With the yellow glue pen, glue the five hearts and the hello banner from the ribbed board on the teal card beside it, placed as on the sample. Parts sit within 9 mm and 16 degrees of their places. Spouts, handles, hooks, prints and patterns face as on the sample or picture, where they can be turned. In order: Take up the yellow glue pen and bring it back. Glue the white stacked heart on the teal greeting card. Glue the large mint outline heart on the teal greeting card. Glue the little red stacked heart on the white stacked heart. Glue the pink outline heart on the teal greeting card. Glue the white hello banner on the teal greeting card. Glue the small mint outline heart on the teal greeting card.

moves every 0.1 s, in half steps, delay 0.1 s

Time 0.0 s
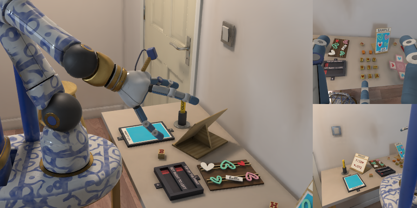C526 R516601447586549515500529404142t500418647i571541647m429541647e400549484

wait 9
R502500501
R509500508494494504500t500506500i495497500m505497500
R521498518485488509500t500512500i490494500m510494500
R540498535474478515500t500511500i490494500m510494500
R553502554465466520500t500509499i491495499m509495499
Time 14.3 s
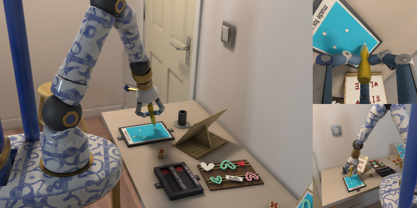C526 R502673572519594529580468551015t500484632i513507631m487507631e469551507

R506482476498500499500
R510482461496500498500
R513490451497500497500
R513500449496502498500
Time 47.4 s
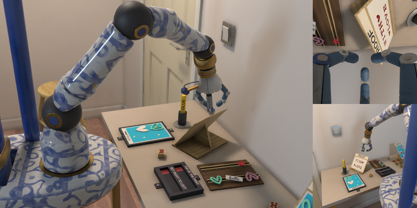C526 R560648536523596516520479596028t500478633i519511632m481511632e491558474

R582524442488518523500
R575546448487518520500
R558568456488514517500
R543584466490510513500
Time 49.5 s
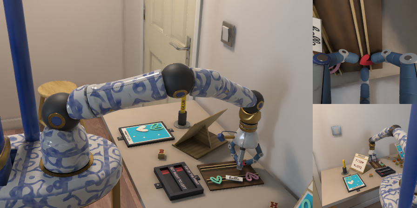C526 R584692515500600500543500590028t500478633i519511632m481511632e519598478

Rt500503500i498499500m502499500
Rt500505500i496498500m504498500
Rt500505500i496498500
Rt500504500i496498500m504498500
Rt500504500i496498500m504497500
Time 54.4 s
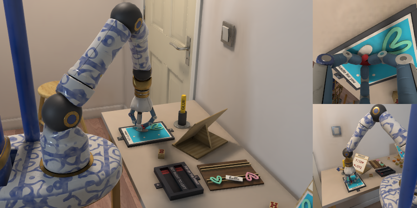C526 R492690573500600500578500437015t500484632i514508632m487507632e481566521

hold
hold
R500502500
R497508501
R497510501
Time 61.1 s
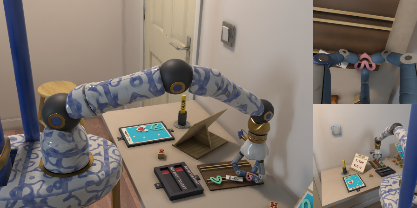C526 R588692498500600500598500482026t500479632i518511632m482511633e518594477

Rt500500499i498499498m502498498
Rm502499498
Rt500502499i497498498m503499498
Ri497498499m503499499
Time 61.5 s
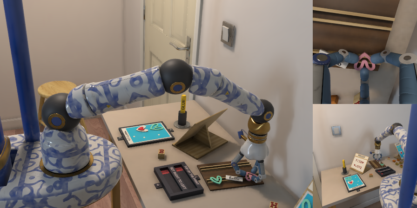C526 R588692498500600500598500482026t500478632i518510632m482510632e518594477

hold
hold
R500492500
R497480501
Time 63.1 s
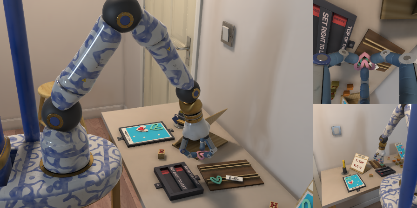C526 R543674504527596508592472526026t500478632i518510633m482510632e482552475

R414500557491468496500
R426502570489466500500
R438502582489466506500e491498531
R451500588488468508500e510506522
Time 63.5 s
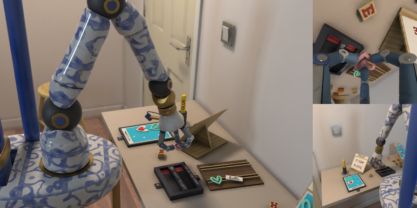C526 R525674518528596508582472551026t500478632i518510633m482510632e472547485

R464502593488470512500e529516523
R470502598489470515500
R476504601490470518500
R478508602492472518500
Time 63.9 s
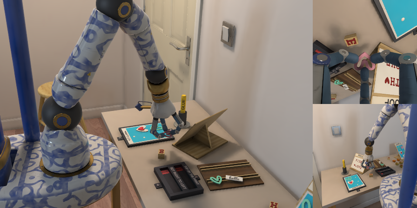C526 R516675539517598505569485570026t500478632i518510633m482510632e476550491

R481518599494472519500
R481530594495474517500
R484548578496478514500
R488562558498482510500
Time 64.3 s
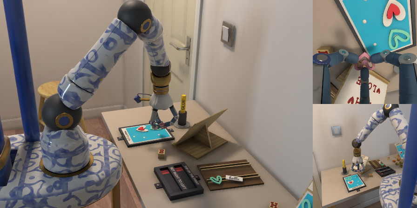C526 R512680560503600501555498583026t500478632i518510633m482510632e489561501

R494556530
R498538510
R498518499
R501506498500500500500
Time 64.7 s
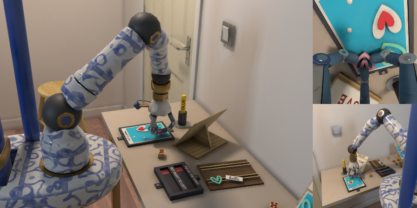C526 R510690566500600500550500587026t500478632i518510633m482510632e495571509

hold
hold
Ri496499498m503498499
hold
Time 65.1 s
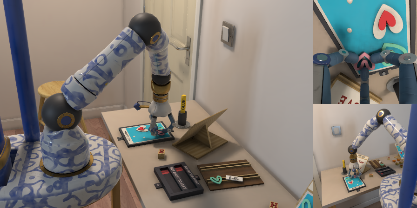C526 R510691565500600500550500587026t500478632i518510633m482510632e496571510

hold
R501504498
R502508496501500498500
R502510496
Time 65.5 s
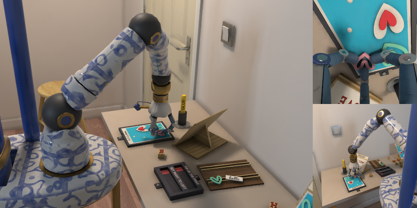C526 R510691565500600500550500587026t500478632i518511632m482510633e496571510

R499510497
hold
Rt500501500i498499499m502499499
R500500500i499500500m501500500
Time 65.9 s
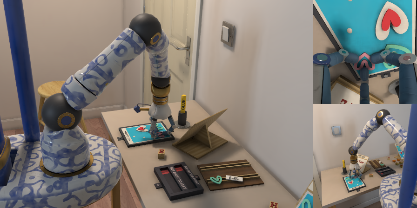C526 R510693565500600500550500587026t500478632i518511632m482510633e496572510

Rt500499500i501500500m499500500
Rt500498500i501501500m499501500
Rt500497500i502501500m498501500
Ri504502500m496503500
hold
Ri502501500
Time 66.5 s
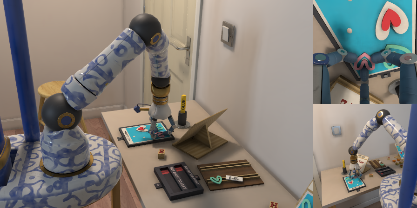C526 R510693565500600500550500587031t500475632i520512632m480511633e496572510

hold
hold
R500486500
R500470500t500501500i499500500m501499500
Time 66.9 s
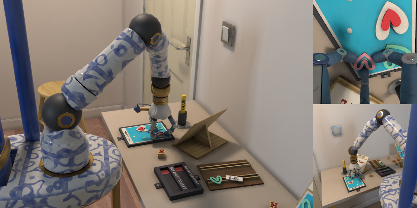C526 R510693565500600500550500587035t500475632i522513633m477513633e496572510

R500446500e491476474
R501426498m501500500
R505414489501500498500
R506412481502500496500
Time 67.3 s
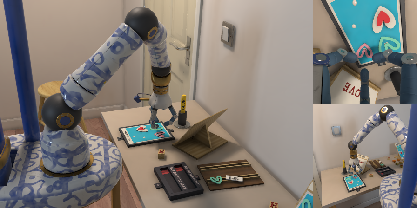C526 R511679564501600500550499587033t500476632i521513632m478512633e493566505

R511418464503502493500
R517428446505504489500
R523442427506504485500
R527460413507504483500
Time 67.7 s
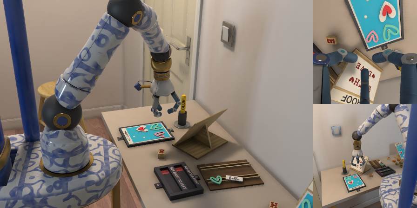C526 R514662555508600504551492586033t500476632i521513632m478512633e483554494

R530478406508506482500i501500500
R533490403509506480500
R540496404508506482500
R547498407506506485500
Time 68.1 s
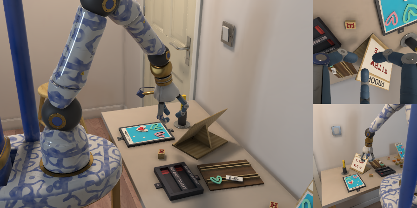C526 R521658535523597510552479583033t500476632i521513633m478512633e468545483

R555500413504506491500
R564500419502506496500
R573500427501506503500
R581500435499506508500
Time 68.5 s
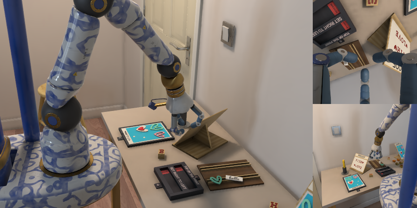C526 R534658516528595512555474579033t500476632i522513633m478512633e465544476

R587500444494506513500e570534459
R592500453494506515500
R597504457492506518500
R597514462491506520500
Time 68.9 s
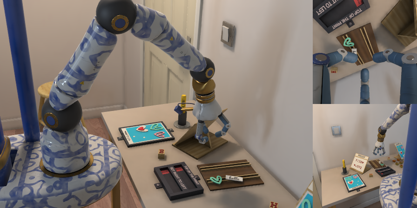C526 R554658504518598508561482578033t500476632i522513633m478512633e480551467

R592532468492506518500
R583550470491504516500
R565570476493504512500
R546584485494504508500
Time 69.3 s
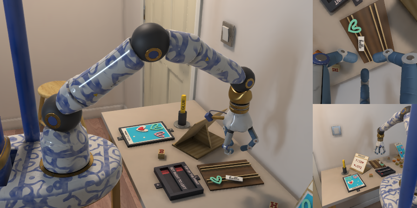C526 R573666496503600502565497576033t500476632i522513633m478512633e501568466

R525590493
R510590498498500499500
R502568501
R500544500
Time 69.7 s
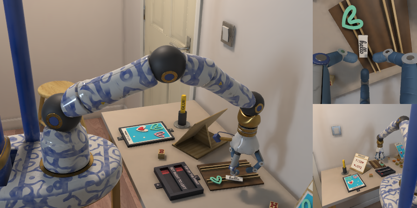C526 R577686494499600500566500575033t500476632i522513633m478512633e511583468

R499520502
hold
R499500502
hold
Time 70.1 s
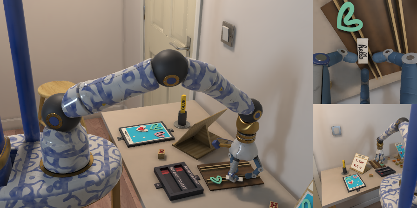C526 R578690494500600500566500575033t500476632i522513633m478512633e513585468

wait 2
R500502496
R499508493500498500500
R498510495
R499510497
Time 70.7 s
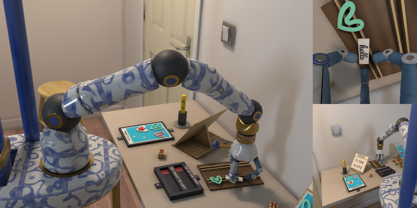C526 R577691494500600500566500575033t500476632i522513633m478512633e513586468

hold
hold
Rt500502500i498499500m503498500
Rt500505500i496497500m505497500
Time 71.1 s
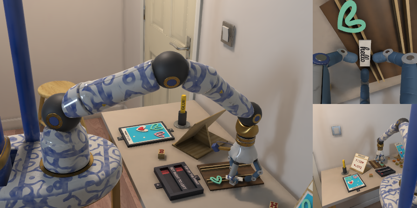C526 R577692493500600500565500576033t500476632i522513633m479512633e513586468

hold
Rt500504500i496497500m505497500
Rt500503500i496498500m504498500
Rt500503500i496498500
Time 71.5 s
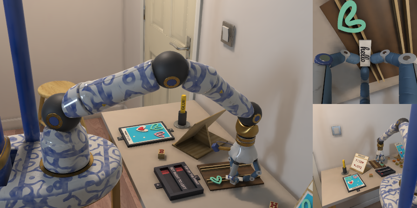C526 R577692493500600500565500576022t500481633i517510633m484509633e513586468

Rt500500499i498499498m502499498
Ri498498497
Rt500500498
Rt500503499i497497499m503498499
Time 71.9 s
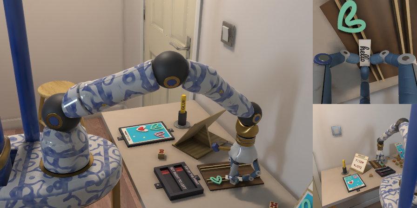C526 R577692493500600500565500576020t500480633i516510632m486508632e513586468

hold
hold
Rm501499499
R500498500
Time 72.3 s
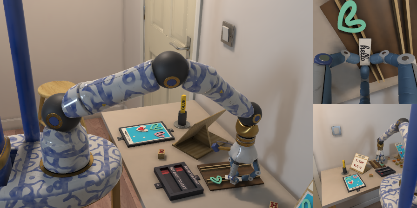C526 R577692493500600500565500576019t500481633i516510633m487507632e513586468

R500490500
R496480500500502500500
R476464505502506496500
R451454512503512493500e458434486
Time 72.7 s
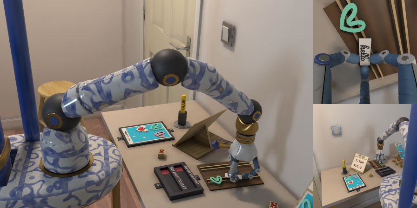C526 R576689494501600500566499575019t500481633i516510633m487507631e513585468

R423458517506520487500e441416490
R402472521509524484500i498496498m501500500e428410506
R392484523511526485500
R389492524511528485500
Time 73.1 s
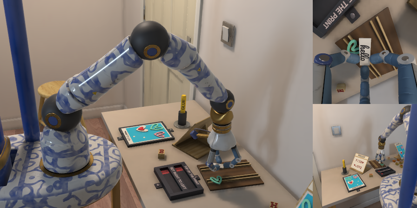C526 R559681497512599504576488564019t500481633i516510633m488507631e500567467

R390496527510528487500
R390498533511528490500
R394500539511528494500
R399502548510528498500t500503498m499499501
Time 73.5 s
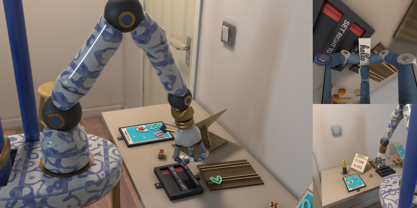C526 R535681504524597509586475544019t500481633i517509633m488507632e483553477

R405502557508528501500
R410500566507528505500m501499499
R418500573504528511500
R426502581503528514500
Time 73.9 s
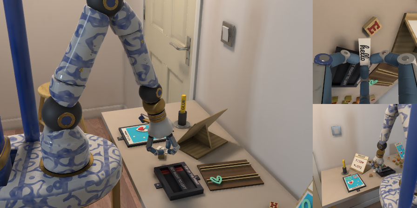C526 R515681517525596509594474523019t500481633i517509633m487507632e470547493

R431502588499526517500
R436502592498526519500
R442506595498526521500
R442512593498526521500
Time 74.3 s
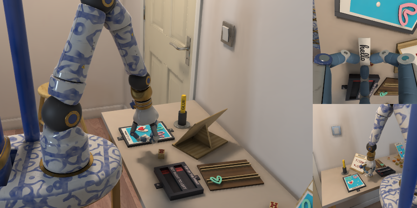C526 R500681536514599504599486503019t500481633i517509633m487507632e464548503

R447524588498526521500m501500500e521530553
R453536578497522518500e525536557
R470540550497514512500e523534547
R485534524500506504500
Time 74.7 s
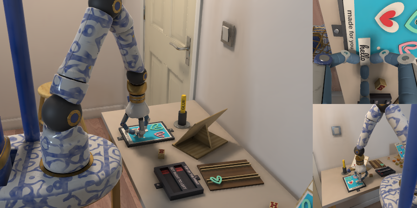C526 R488687554501600500599499485019t500481633i517509633m488507632e466554516

R495520507
R500506500502500501500
hold
Ri496497497m499500500
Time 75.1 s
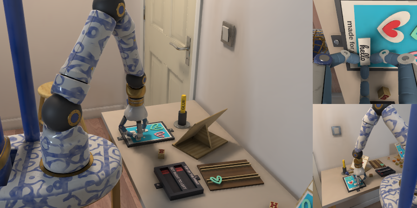C526 R487691556500600500599500483019t500481633i517509633m488507632e469558520

R500500500
Rm501500499
hold
hold
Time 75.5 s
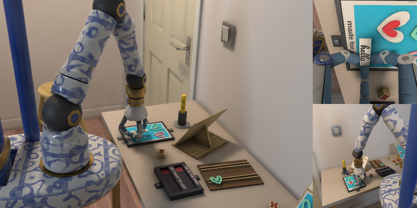C526 R487691556500600500599500483019t500481633i516510633m487507632e469558520

R500504500
R497510501500498500500
R497510501
R497510501500498500500
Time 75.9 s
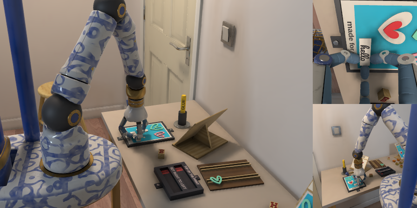C526 R487692556500600500599500484019t500481633i516510633m487507632e469559521

hold
Rt500502499i498497499m500499500
Rt500501500i500499500m500499500
Rt500499500i501500500m499500500
Rt500498500i501501500m499501500
Rt500497500i502501500m498502500
Rt500497500i503502500m496503500
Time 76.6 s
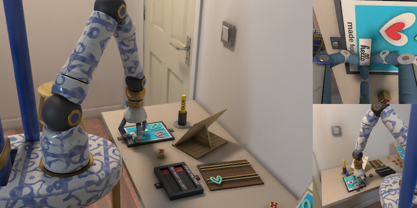C526 R486693556500600500599500485020t500480633i517510633m487507632e469559521

Rt500497500i504502500
hold
hold
hold
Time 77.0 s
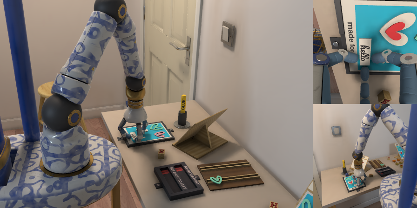C526 R486693556500600500599500485029t500476633i520512633m483510632e469559521

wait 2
R501486498
R504472495501498498500t500498500i502501500m496502500
R513456480502492494500t500497500m495503501
R528448460505486489500i502501500m495503501
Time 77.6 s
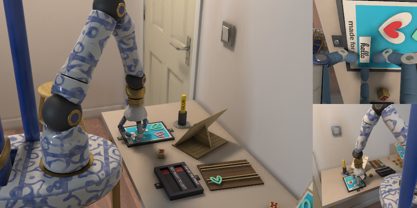C526 R487690556500600500599500486030t500476633i521513633m482510632e468557519

R542456438507478483500
R553472423507474479500
R560486417506472476500
R563494416504470476500
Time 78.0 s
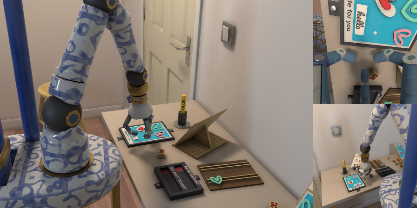C526 R496681544512599506599488500037t500473633i523514633m477513633e464549507

R564498417501470478500
R567498420499470482500
R572498424497470488500
R577500429492470492500
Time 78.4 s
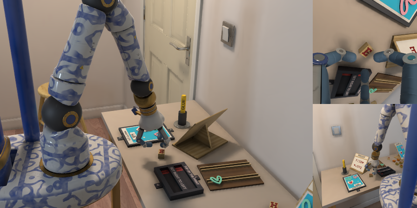C526 R511681526525596513594473523037t500473633i523514633m477513633e466547498

R581500433491470496500
R582500437490472502500
R587498440488472508500
R593498442486472513500e562538422
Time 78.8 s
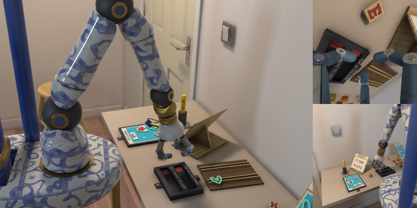C526 R528681511524596512585473545037t500473633i523514633m477513633e479550481

R593502447484472517500e563548440
R592510448486470518500
R587522450488472517500
R575534458489476515500
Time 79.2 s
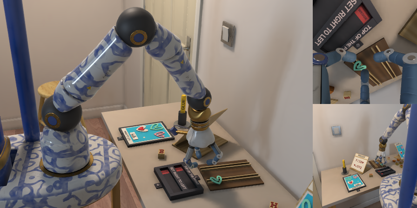C526 R548681499509599505575489565037t500473633i523514633m477513633e494561466

R549538473492484509500
R523534486494492504500
R506520496
hold
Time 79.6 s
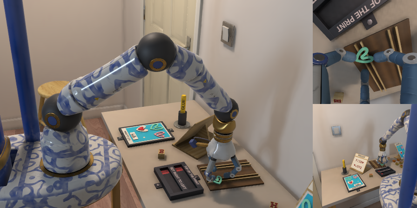C526 R559689492500600500566500575037t500473633i523514633m477513633e505573463

R500500500
hold
hold
R498504495
R497508492
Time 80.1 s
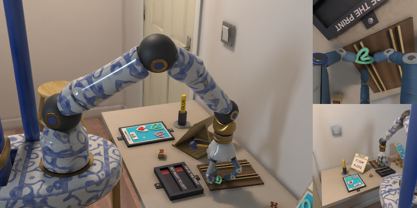C526 R559690492501600500566500575037t500473633i523514633m477513633e505574463

R499510493501500503500
R499510497
R500506500500500500500
hold
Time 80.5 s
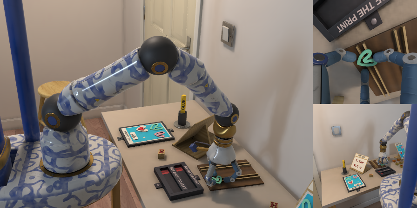C526 R559692491499600500566500575037t500473633i523514633m477513633e506575462

hold
Rt500505500i498498500m502499500
Rt500507500i496497500m504498500
Ri496497500
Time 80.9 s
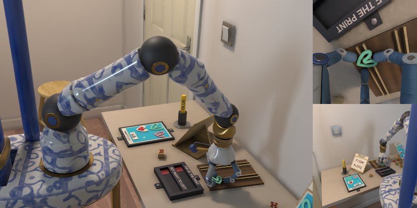C526 R559692491500600500566500575034t500476633i522513633m478513633e506575462

Rt500504500i495497500m504497500
Rt500503500i495498500m504497500
Rt500498499i499500499m501499499
Rt500500498i497498497m502499498
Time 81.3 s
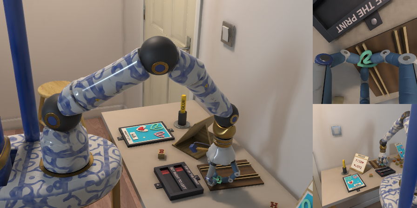C526 R559692491500600500566500575024t500481633i518511633m483510633e506575462

Ri498498498
Rt500502500i497498499m503499499
Rt500502500
hold
